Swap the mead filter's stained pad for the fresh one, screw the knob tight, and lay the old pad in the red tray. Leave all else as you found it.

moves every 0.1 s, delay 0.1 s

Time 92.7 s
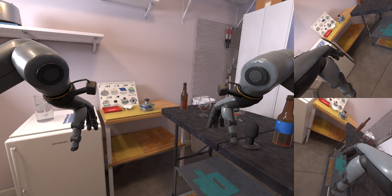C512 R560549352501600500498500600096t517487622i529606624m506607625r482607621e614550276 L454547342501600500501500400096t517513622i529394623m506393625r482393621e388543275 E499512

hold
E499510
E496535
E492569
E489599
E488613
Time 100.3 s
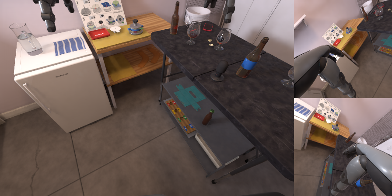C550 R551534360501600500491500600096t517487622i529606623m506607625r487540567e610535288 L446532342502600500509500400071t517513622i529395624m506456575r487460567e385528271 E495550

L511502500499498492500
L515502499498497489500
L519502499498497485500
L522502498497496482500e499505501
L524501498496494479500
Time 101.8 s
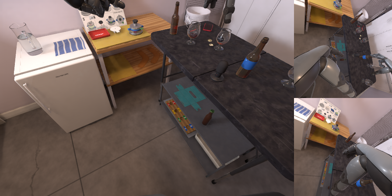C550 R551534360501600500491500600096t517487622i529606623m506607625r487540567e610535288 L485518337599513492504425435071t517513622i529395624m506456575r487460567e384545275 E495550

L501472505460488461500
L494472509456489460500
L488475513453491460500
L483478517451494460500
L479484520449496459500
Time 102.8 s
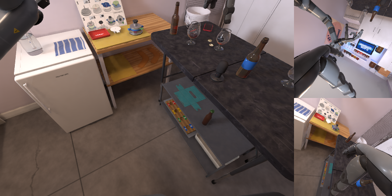C550 R551534360501600500491500600096t517487622i529606623m506607625r487540567e610535288 L476499358541460582410499544071t517513622i529395623m506456575r487460567e386564275 E495550

L511528518460496469500
L510534515460496470500
L509540512460495471500
L510544508461494473500e506510503
L510547504462493474500e504508502
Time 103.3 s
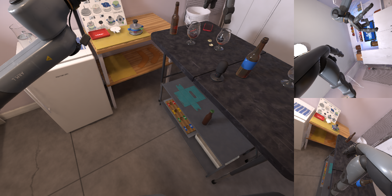C550 R551534360501600500491500600096t517487622i529606624m506607625r487540567e610535288 L481522368524519595433574502071t517513622i529395623m506456575r487460567e389571277 E495550

L509549499464492476500e505509502
L508551496464491477500e506510502
L506554493463490476500e506511501
L504558490462489475500e506513499
L503559487463488476500e505514497
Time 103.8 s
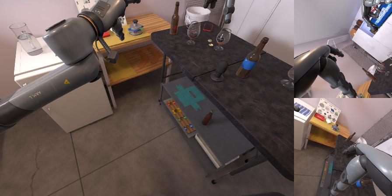C550 R551534360501600500491500600096t517487622i529606624m506607625r487540567e610535288 L485549366530563572471578444071t517513622i529395623m506456575r487460567e392578277 E495550

L503556483464487479500e505514497
L503552480467487482500e506513498
L503547478470487485500e505512497
L502542477473487488500e505511497
L502536477477488491500e505509498
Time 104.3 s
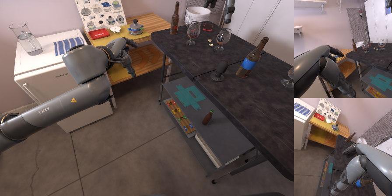C550 R551534360501600500491500600096t517487622i529606624m506607625r487540567e610535288 L487579354544583534512532406071t517513622i529395623m506456575r487460567e395585274 E495550

L501530479480489493500e504508498
L500525481483490495500e504506499
L500520484486492496500e503505499
L500515487489494498500e503504500
L500511490492496499500e502503500
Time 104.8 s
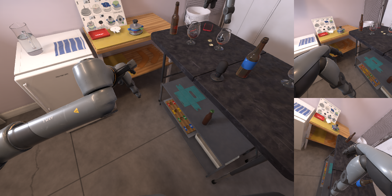C550 R551534360501600500491500600096t517487622i529606624m506607625r487540567e610535288 L488593343550585515531498405071t517513622i529395623m506456575r487460567e397589273 E495550

L500507494495498499500
L500503497
hold
hold
R499503500500505500500t500501500i500499500m500499500
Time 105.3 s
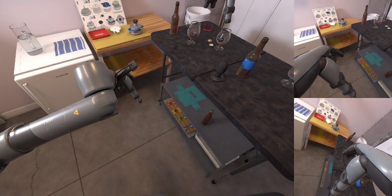C550 R551534360501600500491500600096t517487622i529606624m506607625r487540567e610535288 L488596341551586511534492406071t517513622i529395623m506456575r487460567e397590273 E495550

R497508500500512500500t500506502i499494501m500493500
R494513500500520500500i499492501m500490500
R492517501500527500500t500507502i499493501m500495500
R490519501500530500500t500504500m500496500
R490520501500531500500t500503500e486487512
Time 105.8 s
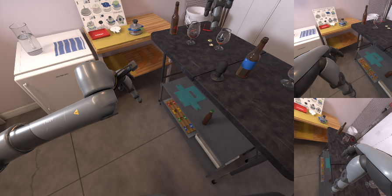C550 R548541361500600500531500595086t517495624i528597625m506599625r487540567e606534293 L487596341550586511534492406071t517513622i529395623m506456575r487460567e397590273 E495550

R490520501500531500500t500502500i500498500r500500499e484479510
R491519500500532500500t500510502i500494501m500494500r500500497e481478511
R491520500499532500500t500503500i500499500m500498500r500500499e478481513
R491520501500531499500t500499499i500502499m500501500r500500501e476481513
R491520501500531499500e474479511
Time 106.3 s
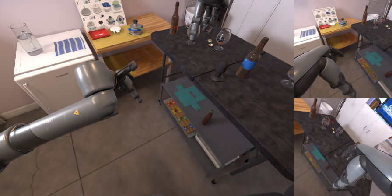C550 R543553361500600500579500561078t517500624i528594625m506595625r487540566e595523299 L488596341550586511534492406071t517513622i529395623m506456575r487460567e397590273 E495550

R491520501500531500500i500502500e472476509
R492519501500531500500e470477508
R493518500500530500500e471482508
R494515500500523500500e477490507
R496510501500515500500e485495505
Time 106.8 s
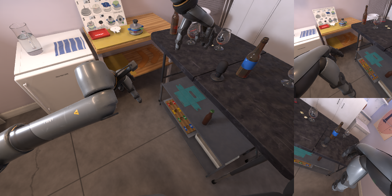C550 R539562362500600500599500511083t517497623i528597625m506597625r487540567e581513303 L488596341551586511534492406071t517513622i529395623m506456575r487460567e397590273 E495550

R499505500500508500500e492498503
hold
hold
hold
hold
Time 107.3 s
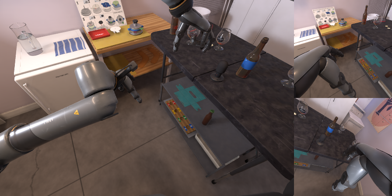C550 R539564362500600500600500504083t517497623i528596625m506597625r487540567e579513304 L488596341551586511534492406071t517513622i529395623m506456575r487460567e397590273 E495550

B504500500
B512500499
B521500497
B528500496
B536500495
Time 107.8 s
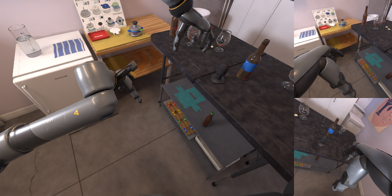C550 R539563362500600500600500504083t517497623i528596625m506597625r487540567e579513302 L487596341551586511534492406071t517513622i529395623m506456575r487460567e397590271 E495550

B543500494
B549500493
B555500493
R500501502 B559499492
B562499492
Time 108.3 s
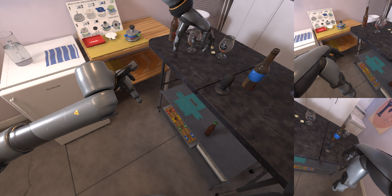C550 R539563362500600500600500504083t517497623i528596625m506597625r487540567e579513304 L488596341551586511534492406071t517513622i529395623m506456575r487460567e397590273 E495550

B565499492
B567500494
B567500493
B565499492
B563499491
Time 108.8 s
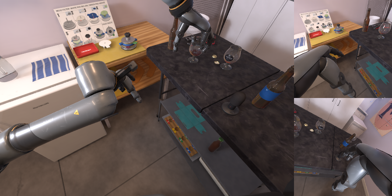C550 R539564362500600500600500504083t517497623i528596625m506597625r487540567e579513303 L488596341551586511534492406071t517513622i529395623m506456575r487460567e397590273 E495550

B560499493
B557500495
B551500494
B545500495
B538500495
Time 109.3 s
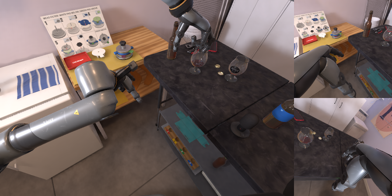C550 R539564362500600500600500504083t517497623i528596625m506597625r487540567e579513303 L488596340551586511534492406071t517513622i529395623m506456575r487460567e397590272 E495550

B531500496
B523500497
B514500498
B506500500
B505500502
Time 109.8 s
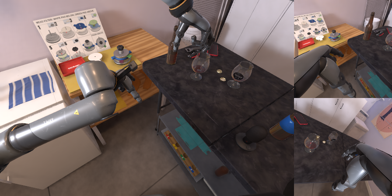C550 R539564362500600500600500504083t517497623i528596625m506597625r487540567e579513303 L488596340551586511534492406071t517513622i529395623m506456575r487460567e397590272 E495550

B510500505
B519500510
B528500515
B536500519
B542501522
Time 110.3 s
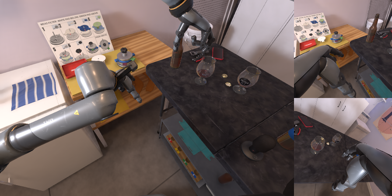C550 R539564362500600500600500504083t517497623i528596625m506597625r487540567e580513301 L487596341550586511534492406071t517513622i529395623m506456575r487460567e398590271 E495550

B548501525
R498499499 B554501527
L499500500 B558501528
B562502531
B565502532
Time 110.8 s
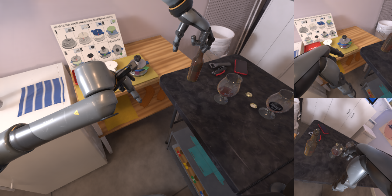C550 R538563362500600500600500504083t517497623i528596625m506597625r487540567e578513304 L487596341550586511534492406071t517513622i529395623m506456575r487460567e397590273 E495550

L499500501500499500500 B566502532
B566502531
L500500499500500500500 B565502532
B563502531
R500500500 B560502529
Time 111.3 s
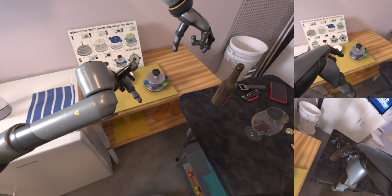C550 R538564362500600500600500504083t517497623i528596625m506597625r487540567e578513304 L487596341550586511535492407071t517513622i529395623m506456575r487460567e397590273 E495550

B556502526
B551501524
B545501521
B538501518
R501499497 B531501515
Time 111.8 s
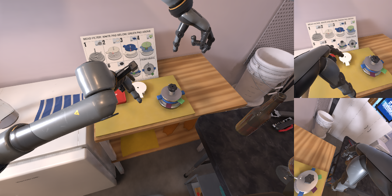C550 R538564362500600500600500504083t517497623i528596625m506597625r487540567e579513303 L487596340550586511535492407071t517513622i529395623m506456575r487460567e397590272 E495550

B523500510
B514500506
B506500503
hold
L501498497
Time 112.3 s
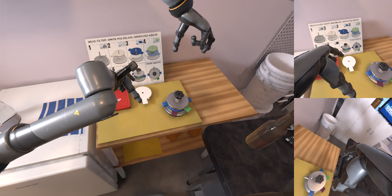C550 R539564362500600500600500504083t517497623i528596625m506597625r487540567e579513304 L487596341550586511535492407071t517513622i529395623m506456575r487460567e397590273 E495550

R500499499
hold
hold
hold
hold
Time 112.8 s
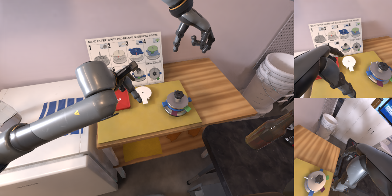C550 R539564362500600500600500504083t517497623i528596625m506597625r487540567e579513303 L488596341550586511535492407071t517513622i529395623m506456575r487460567e397590273 E495550

hold
hold
R500508500500507500500e495501503 L500506500t500498501i499506502
R501517499500516500500e490501505 L501514499t500493502i499513502
R501528499500528500500e485507510 L501525498t500489502i499516501
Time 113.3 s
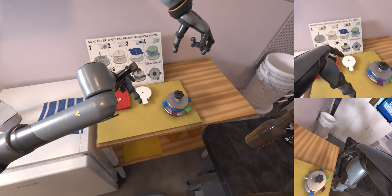C550 R539567362500600500600500493083t517497623i528596625m506597625r487540567e577513305 L488598340550586511535492407065t517510623i528401625m506456575r487460567e397591272 E495550

R501537498500537500500e482512513 L501532497t500489501
R501543498499541500500e482516513 L502535497t500488500i500502499
R502542498500542500500e488522513 L502534497t500495500i500500499
R502537498500543500500e495528512 L502528497t500493501i499510500m500500498r500500499
R502530498500544500500 L502518498t500499500i500503501m500500499r500499500
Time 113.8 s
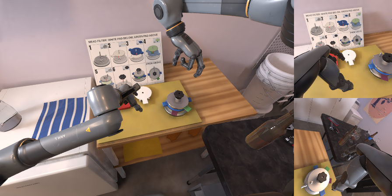C550 R539589361500600500561500421083t517497623i528596625m506597625r487540567e570523311 L489617339550586511535492407042t517495624i527416625m506456574r487460566e397596265 E495550

R501523499500544500500 L501509499t500496500i500506501r500499500
R501517499500545500500 Lt500486499i499513499m500500498r500500498
R501514499500545500500 Lt499500499i500498499m500500501r500501500
R501512500500545500500 Lt500503500
R500512500501545501500 Lt500507500i501490500
